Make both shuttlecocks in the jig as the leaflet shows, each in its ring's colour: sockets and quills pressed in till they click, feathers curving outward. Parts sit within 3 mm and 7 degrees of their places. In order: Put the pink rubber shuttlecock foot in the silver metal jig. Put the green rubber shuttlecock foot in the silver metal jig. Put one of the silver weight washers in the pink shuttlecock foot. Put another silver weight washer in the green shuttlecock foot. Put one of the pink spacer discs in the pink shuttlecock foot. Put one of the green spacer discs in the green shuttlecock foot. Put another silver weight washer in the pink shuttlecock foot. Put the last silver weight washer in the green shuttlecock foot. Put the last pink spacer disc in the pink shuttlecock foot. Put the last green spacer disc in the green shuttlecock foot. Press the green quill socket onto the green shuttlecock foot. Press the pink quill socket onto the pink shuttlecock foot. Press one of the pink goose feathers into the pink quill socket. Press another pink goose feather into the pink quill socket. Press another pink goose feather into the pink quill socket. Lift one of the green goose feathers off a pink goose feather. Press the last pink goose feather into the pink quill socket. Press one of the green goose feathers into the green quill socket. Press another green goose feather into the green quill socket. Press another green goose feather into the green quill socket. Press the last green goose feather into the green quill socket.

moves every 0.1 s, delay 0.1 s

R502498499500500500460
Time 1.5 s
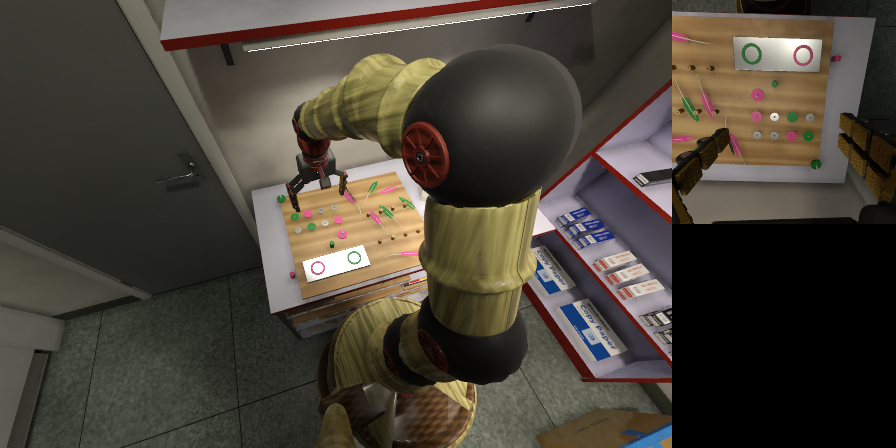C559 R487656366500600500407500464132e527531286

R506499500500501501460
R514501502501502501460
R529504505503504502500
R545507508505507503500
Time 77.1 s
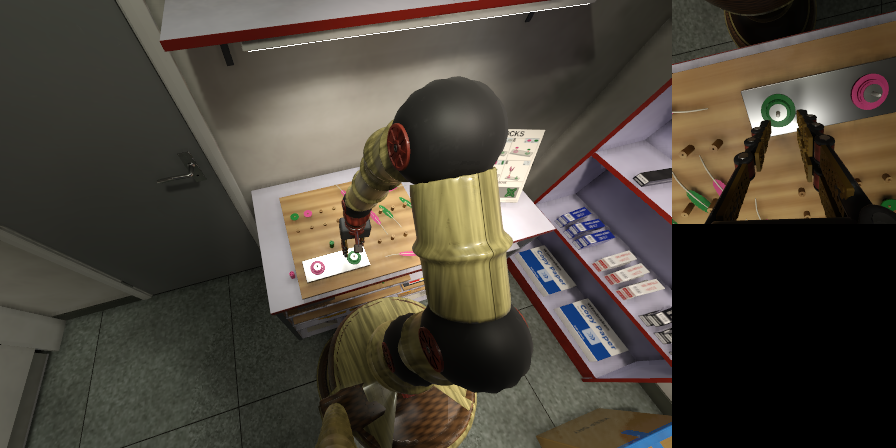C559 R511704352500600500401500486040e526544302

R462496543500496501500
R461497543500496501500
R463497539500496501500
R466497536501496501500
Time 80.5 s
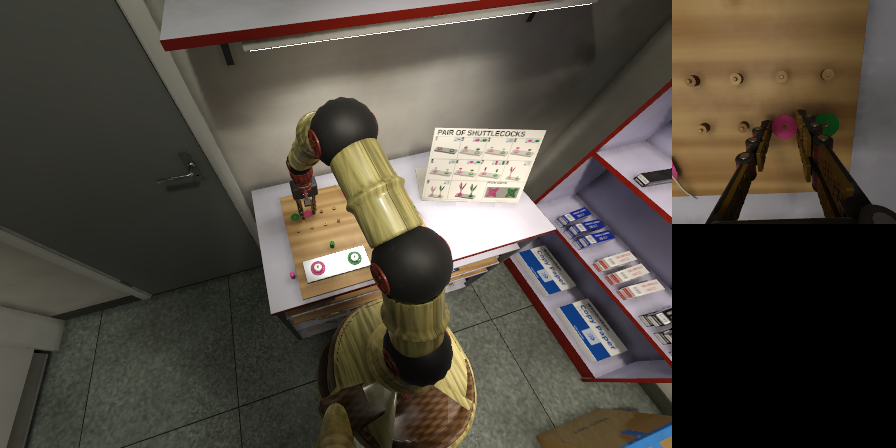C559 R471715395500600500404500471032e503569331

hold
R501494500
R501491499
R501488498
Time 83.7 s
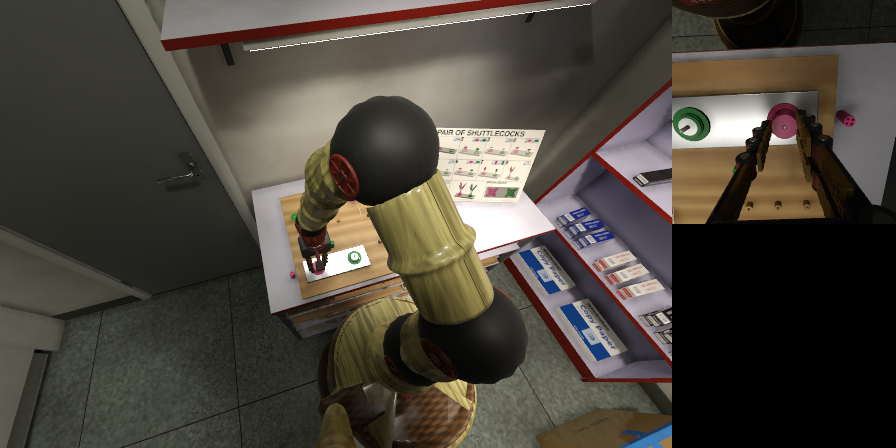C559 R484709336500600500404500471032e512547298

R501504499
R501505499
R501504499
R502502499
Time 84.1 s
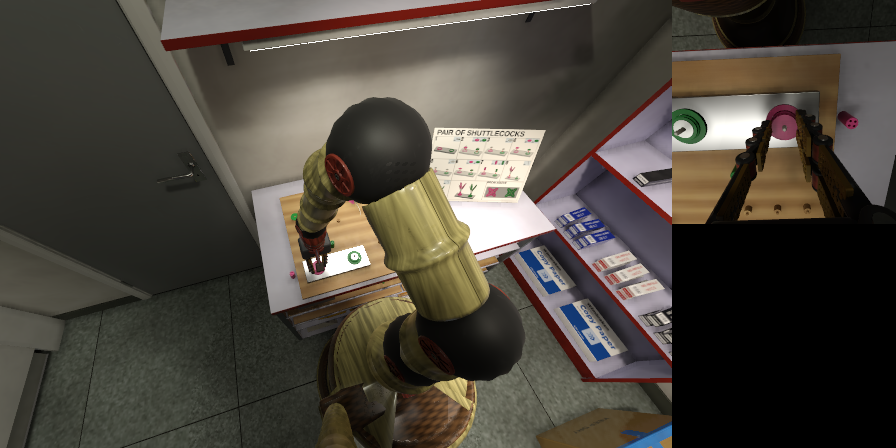C559 R483711336500600500404500471032e511548299

R501498499
hold
hold
hold
hold
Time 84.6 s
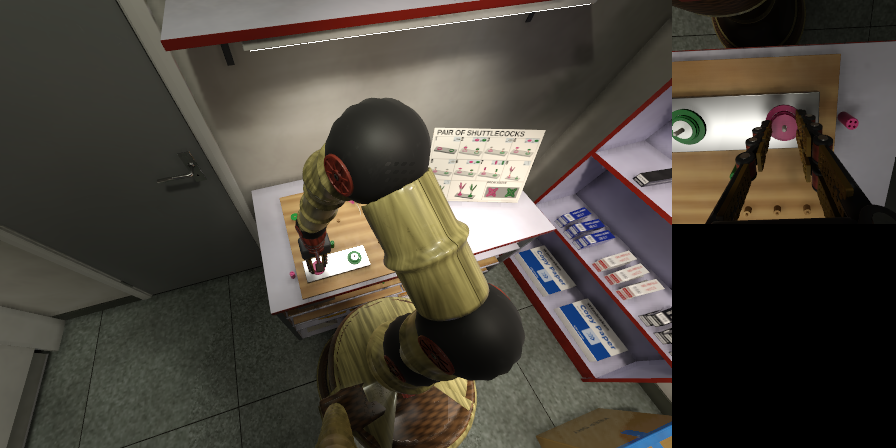C559 R483711336500600500404500471032e511548299

hold
R502499499500500500510
hold
hold
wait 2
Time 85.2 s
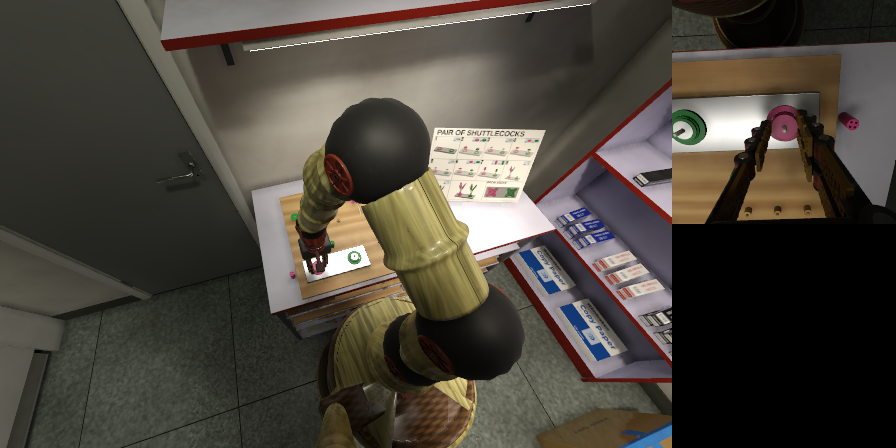C559 R484711336500600500404500471041e511548299

hold
R501498500
R501494500
R501489500
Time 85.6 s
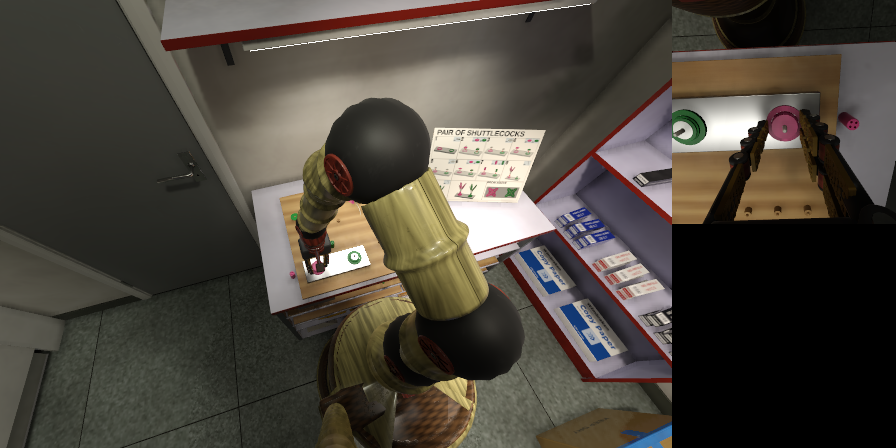C559 R484711336500600500404500471042e511548299

R498483507
R493479517
R485483533
R480490545
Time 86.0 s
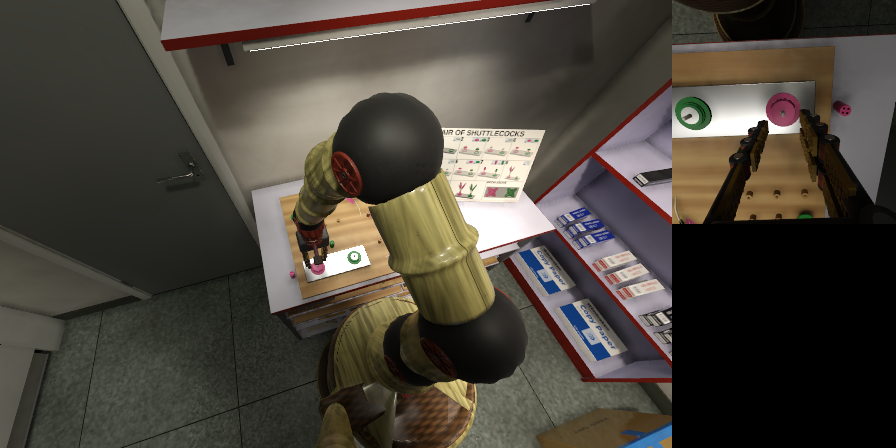C559 R480704343500600500404500471042e512546299

R476496553
R476497554
R477497550
R479497547
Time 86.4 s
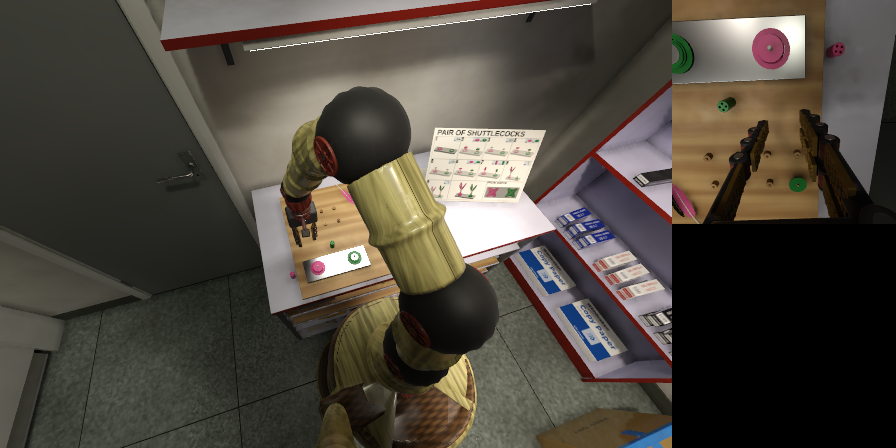C559 R471703364500600499404500471042e507552310

R478497549
R477498552
R478502548
R483508538
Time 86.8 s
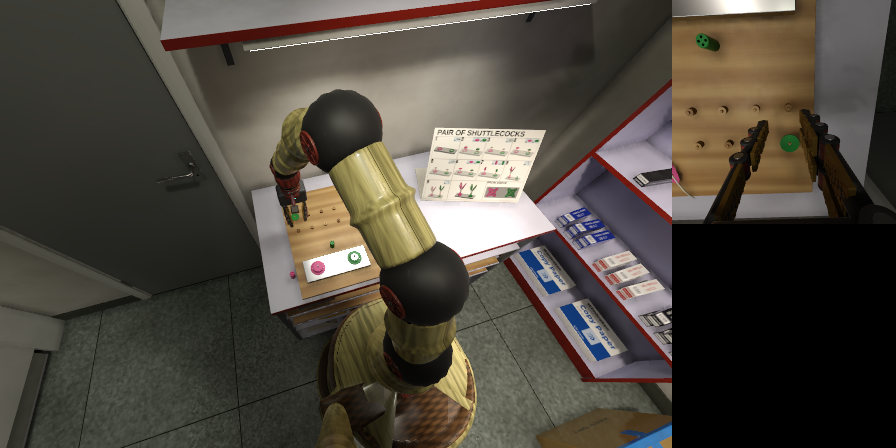C559 R461703384500600499404500471042e501560321

R490512524
R496512513
R500510504
R501507500
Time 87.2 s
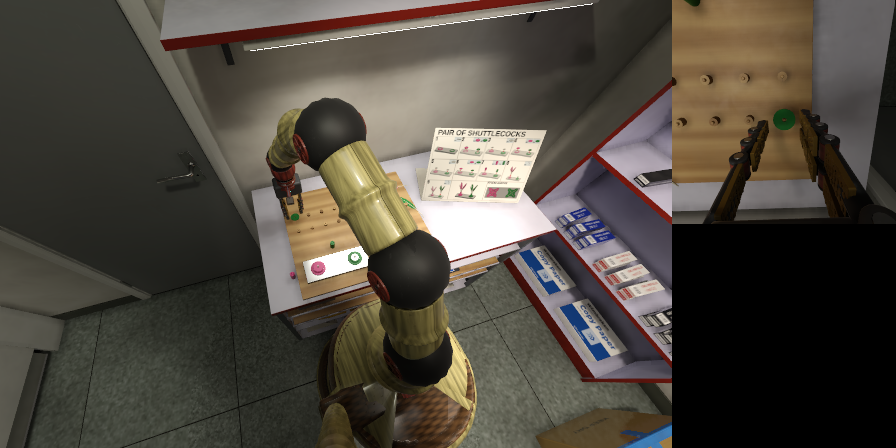C559 R458709391500600499404500471042e498566327

R501503499
hold
hold
hold
R501502499
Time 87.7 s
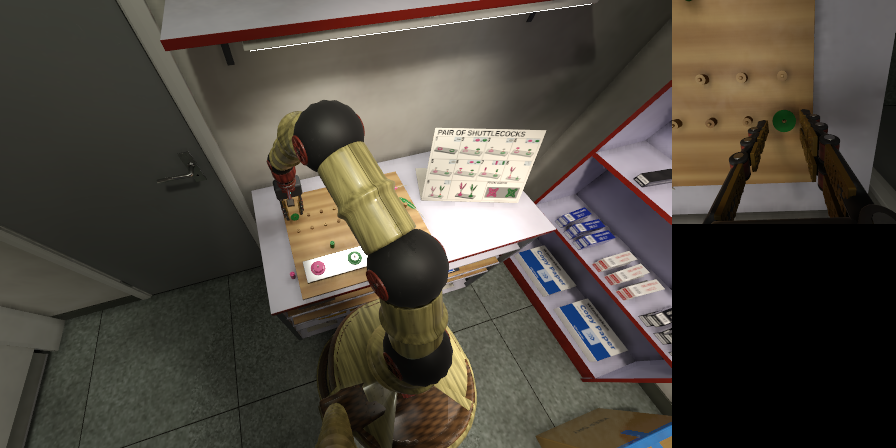C559 R458710391500600500404500471042e498567327

R501506499
R501510499
R501510500
R501508499
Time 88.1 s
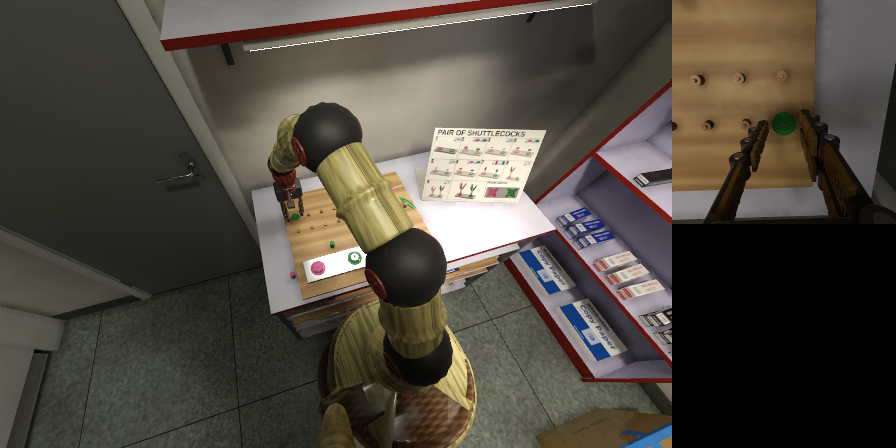C559 R458714391500600500404500471042e497569329

R501503499500500500484
R501500499
hold
hold
hold
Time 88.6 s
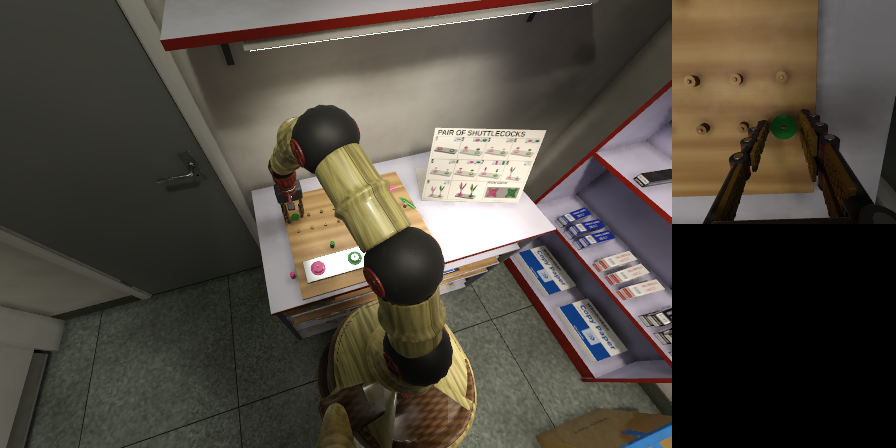C559 R458715391500600500404500471042e496570329

hold
hold
hold
hold
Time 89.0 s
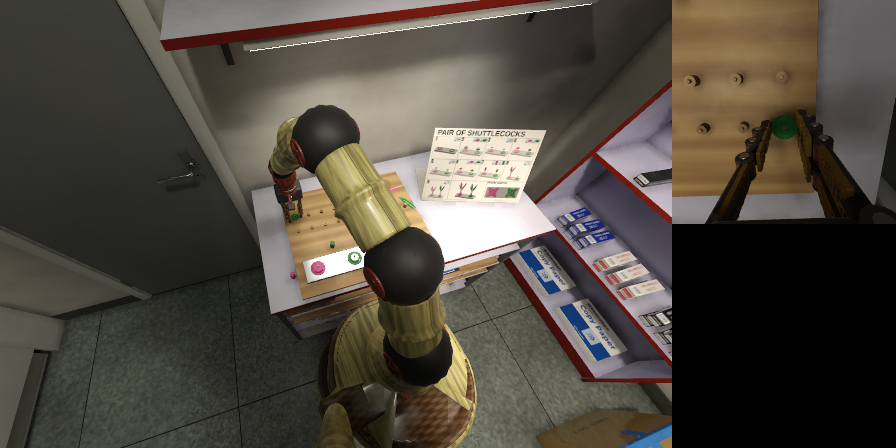C559 R458715391500600500404500471032e496570329

hold
R501497500500500501492
R501495500
R501491499
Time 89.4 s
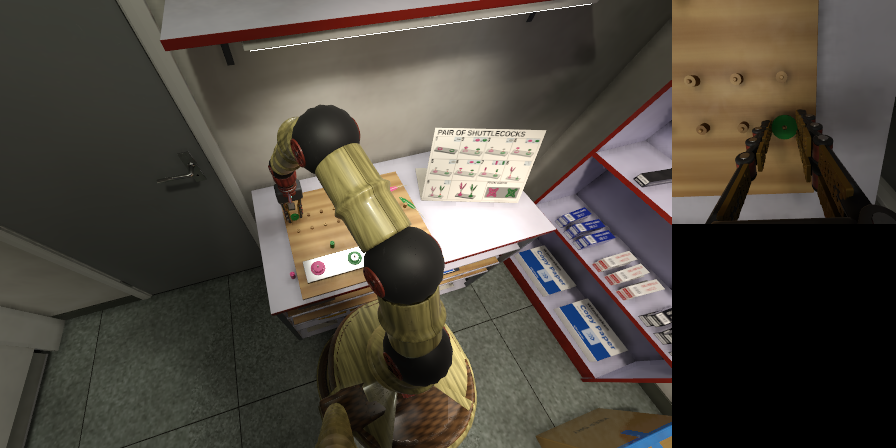C559 R458715391500600500404500471032e497570329

R502489499
R504488497
R511488492
R520487485
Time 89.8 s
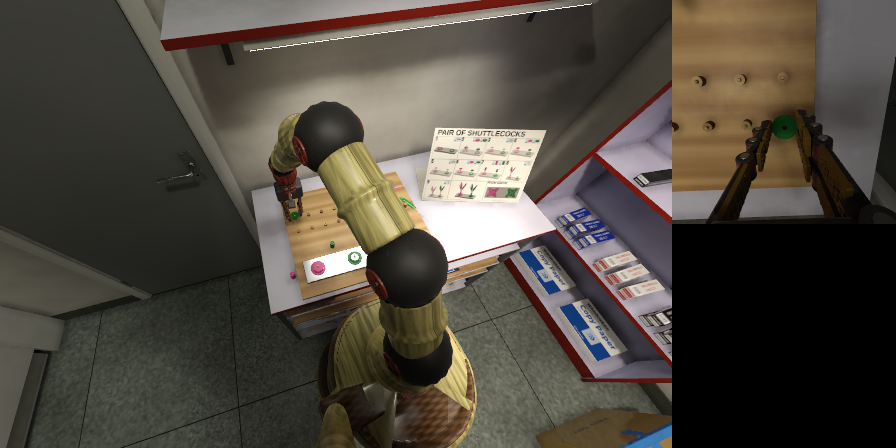C559 R460711390500600500404500471032e499567327

R533487475
R543490466
R548492462
R548493462
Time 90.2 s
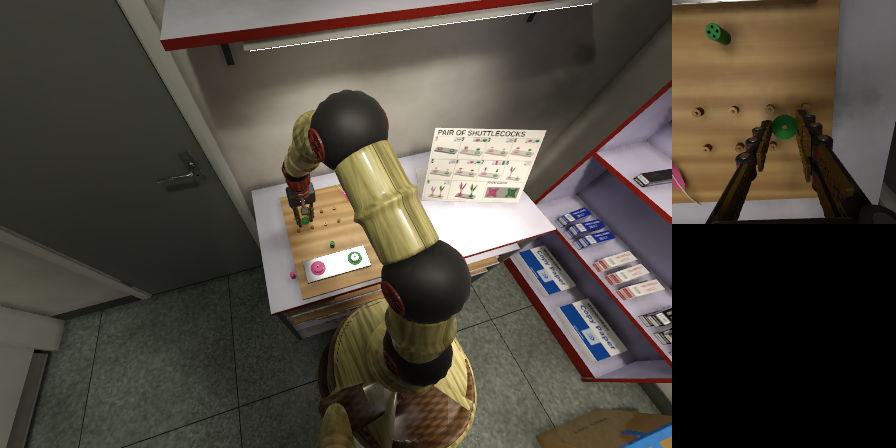C559 R475707378499600500404499471032e507557319

R545494465
R541495468
R540494469
R542494468
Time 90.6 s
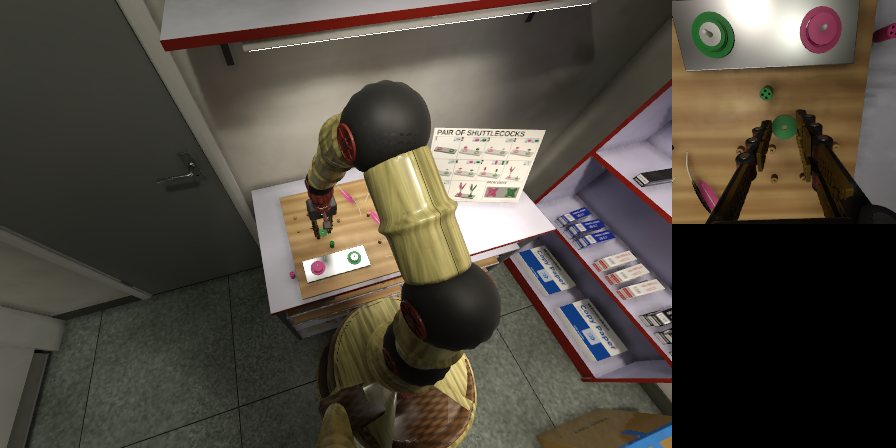C559 R491705365499600500404499471032e517550310

R545493465500500499500
R547494463
R543497466
R536500472
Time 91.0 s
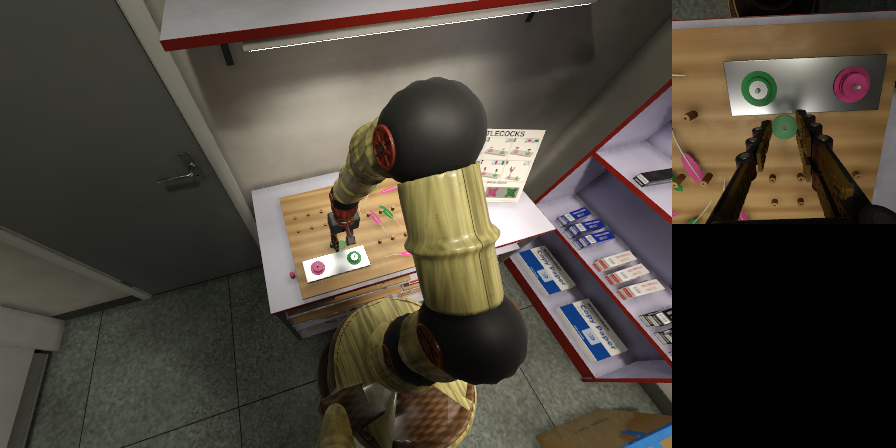C559 R509704351499600501404499471032e526544301

R526504481
R516506488
R508506494
R503504497
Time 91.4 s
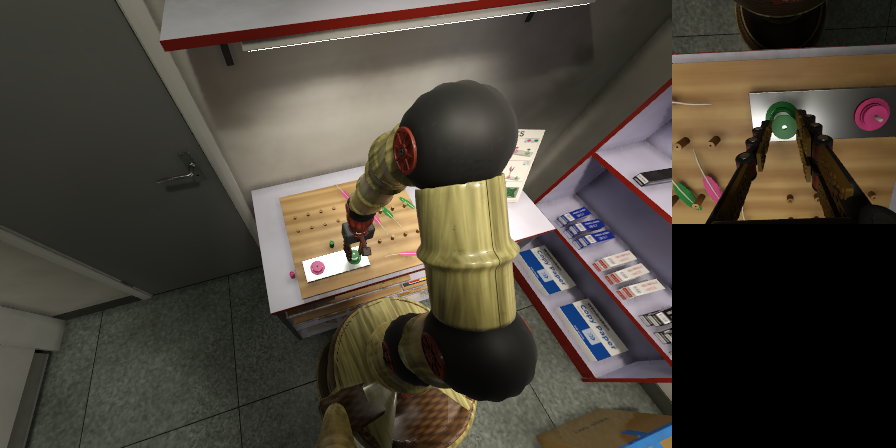C559 R516706345500600500404500471032e529544299

R501502499
hold
hold
hold
R501499500
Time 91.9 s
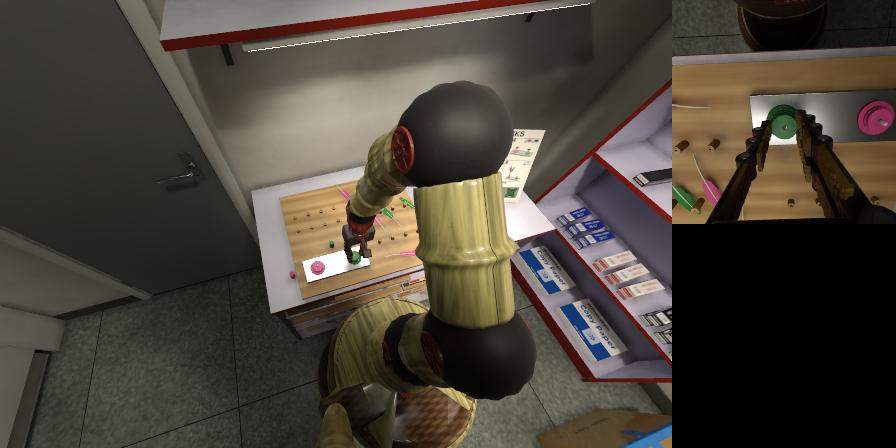C559 R517707345500600500404500471032e528544300

hold
R501500501
R501501501
R501501500
R501501500
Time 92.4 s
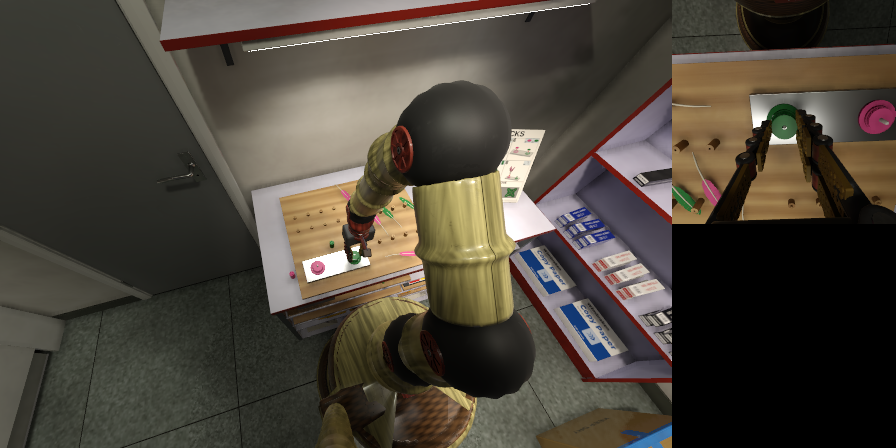C559 R517708346500600500404500471032e528545301

R500501500
R500502500
R501503499
R501504499
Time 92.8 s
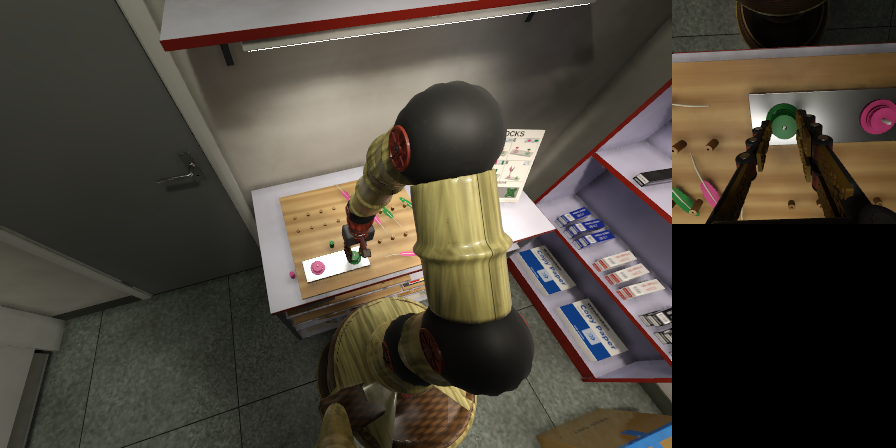C559 R516709346500600500404500471032e528546302

R501504499
R501504499
R501503499
hold
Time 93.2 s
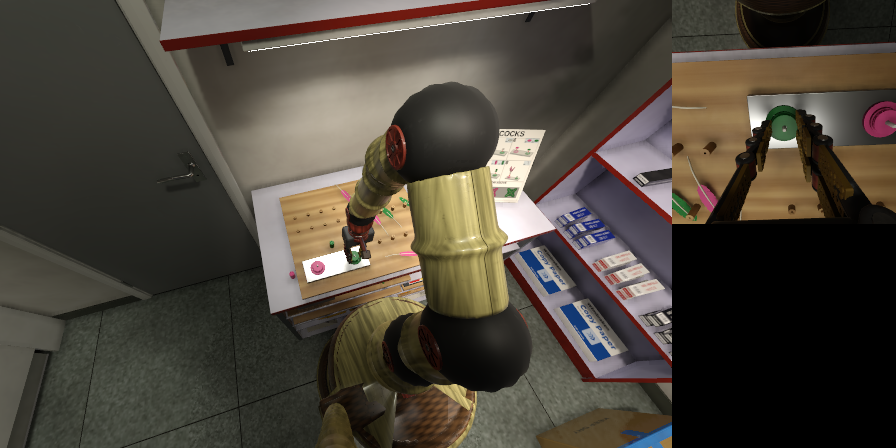C559 R517711346500600500404500471032e528547304

hold
R501500500500500500510
hold
hold
hold
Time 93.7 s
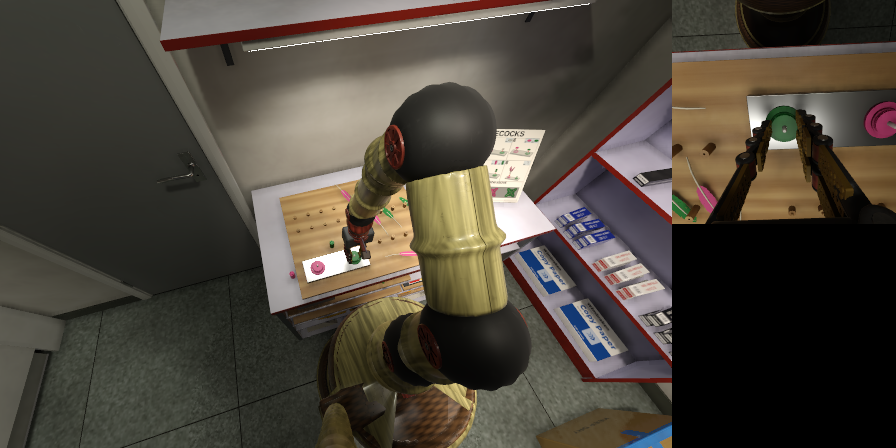C559 R517711346500600500404500471032e527547304

hold
hold
R501497499
R501494499
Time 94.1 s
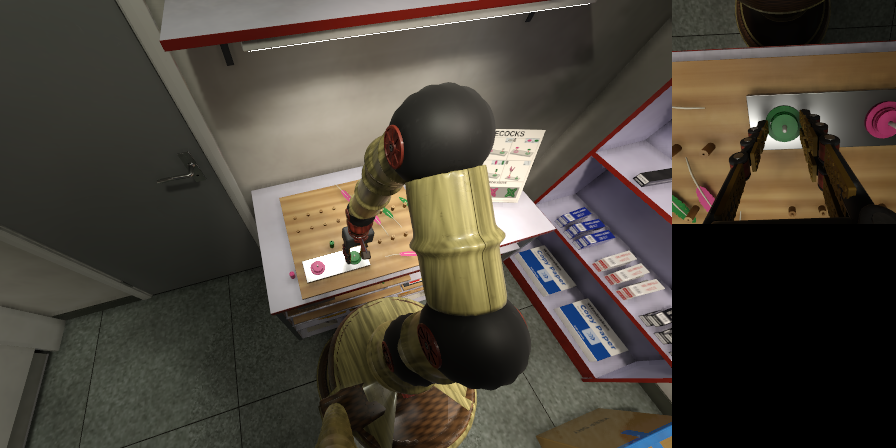C559 R517712346500600500404500471042e527547304

R500489500500500500487
R496483503
R490478506
R481480512
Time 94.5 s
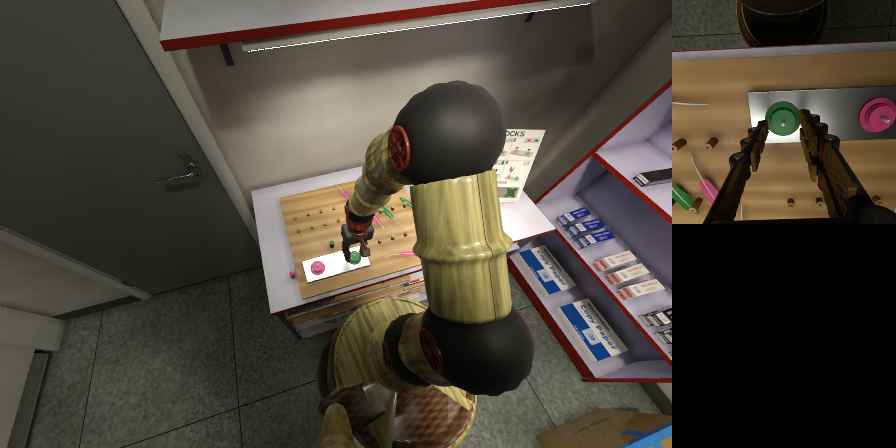C559 R515706347500600500404500471042e528544300

R473484518
R468489522
R469493522
R473499519
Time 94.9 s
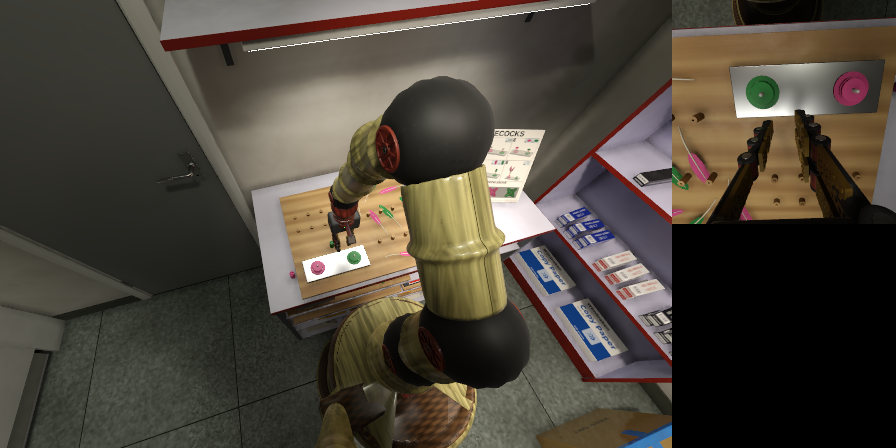C559 R503701355501600500404501471029e523544302

R479504514
R487509508
R494510504
R499509501
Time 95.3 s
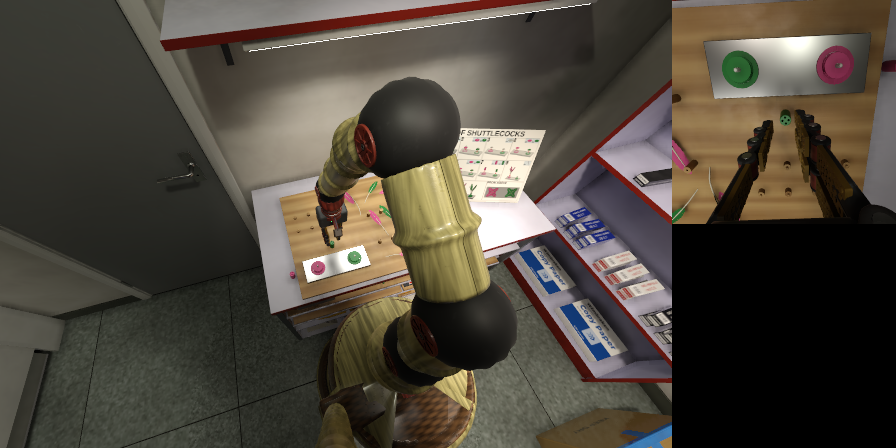C559 R496705359501600500404501471029e519548307

R501506500
hold
hold
hold
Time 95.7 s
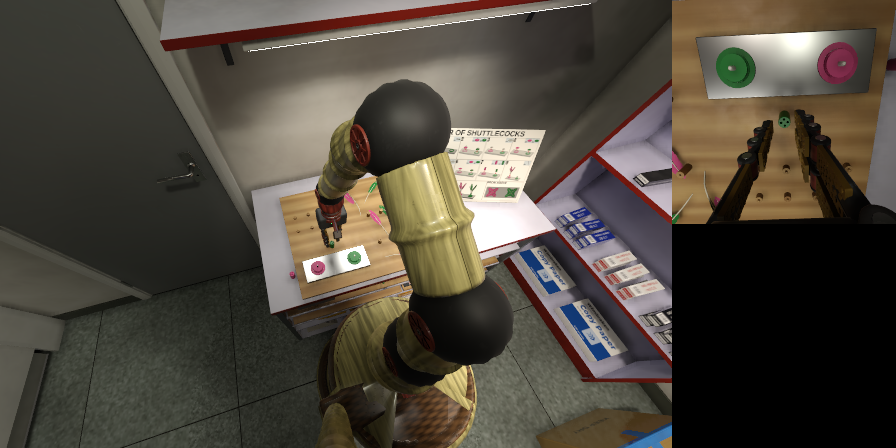C559 R496706360500600500404500471029e518549308

hold
R501504499
R501509499
R501514499
R501515499
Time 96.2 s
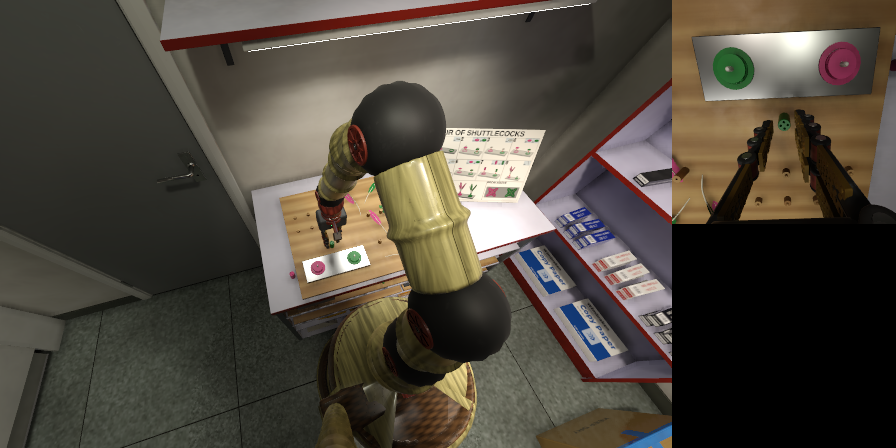C559 R496710360500600500404500471029e517551311

R501512498
R501506499500500501479
R501501500
hold
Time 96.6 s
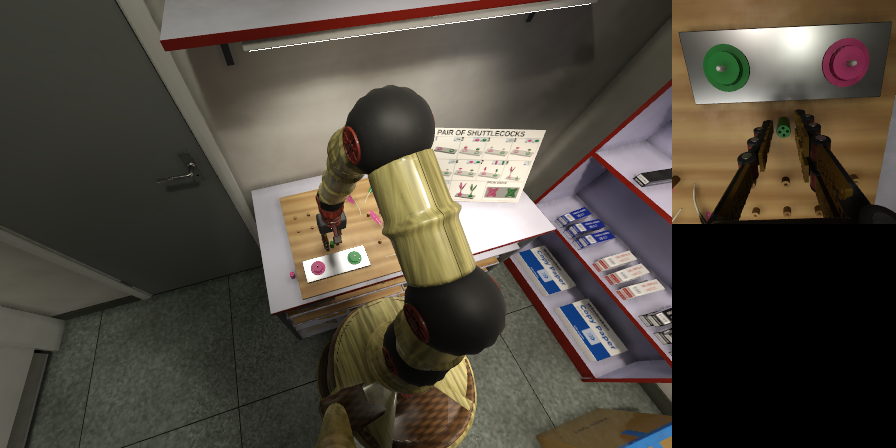C559 R496714359500600500404500471029e516553313

hold
hold
hold
hold
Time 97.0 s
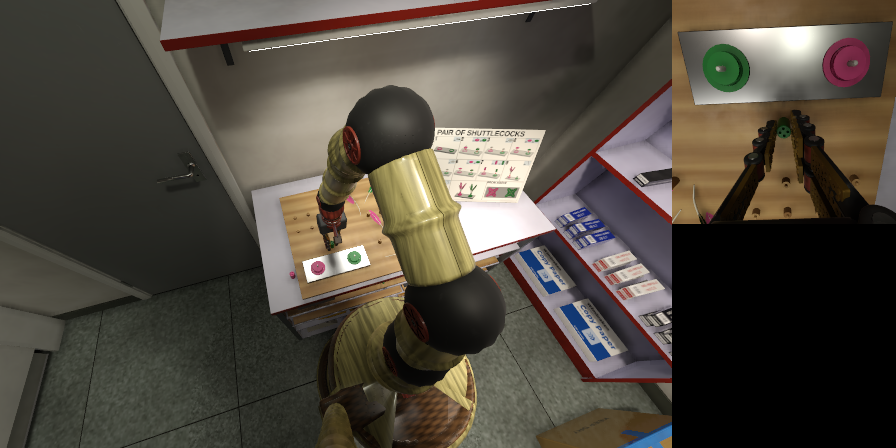C559 R496714359500600500404500471017e516553313

hold
hold
hold
R501498499
